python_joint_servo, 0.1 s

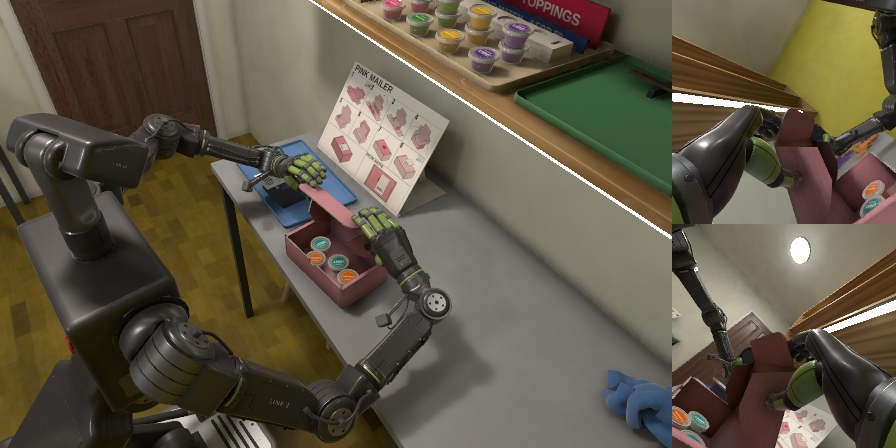R joints 39 21 -15 70 136 -78 -92, 527 -91 987, 16 96 -25, -17 28 94, 71, tips 16 3 125, 21 88 125, 4 88 125, -13 89 122, -27 90 109. L joints 84 41 -113 69 36 77 41, 526 92 987, 14 -95 -27, 20 29 -93, 71, tips 15 -3 124, 21 -89 125, 4 -88 125, -13 -89 122, -27 -88 109. Torso joints 348. Base. Camera -25 -697 1775, 45 58 -68, 79 -62 0
right.servo_j([0.674, 0.371, -0.260, 1.227, 2.376, -1.362, -1.604])
right.gripper.move(0.071)
right.move_thumb(0.016, 0.003, 0.125)
right.move_index(0.021, 0.088, 0.125)
right.move_middle(0.004, 0.088, 0.125)
right.move_ring(-0.013, 0.089, 0.122)
right.move_little(-0.027, 0.090, 0.109)
left.servo_j([1.472, 0.714, -1.964, 1.200, 0.635, 1.346, 0.716])
left.gripper.move(0.071)
left.move_thumb(0.015, -0.003, 0.124)
left.move_index(0.021, -0.089, 0.125)
left.move_middle(0.004, -0.088, 0.125)
left.move_ring(-0.013, -0.089, 0.122)
left.move_little(-0.027, -0.088, 0.109)
torso.move(0.348)
base.move(0.000, 0.000, 0.000)

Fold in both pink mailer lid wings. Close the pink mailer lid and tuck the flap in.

right.servo_j([0.808, 0.340, -0.326, 1.036, 2.379, -1.611, -1.637])
right.gripper.move(0.065)
right.move_thumb(0.017, 0.006, 0.125)
right.move_index(0.021, 0.085, 0.125)
right.move_middle(0.004, 0.087, 0.125)
right.move_ring(-0.013, 0.083, 0.122)
right.move_little(-0.027, 0.085, 0.109)
left.servo_j([1.482, 0.604, -1.984, 1.020, 0.529, 1.546, 0.816])
left.gripper.move(0.067)
left.move_thumb(0.016, -0.006, 0.125)
left.move_index(0.021, -0.088, 0.125)
left.move_middle(0.004, -0.089, 0.125)
left.move_little(-0.027, -0.091, 0.108)
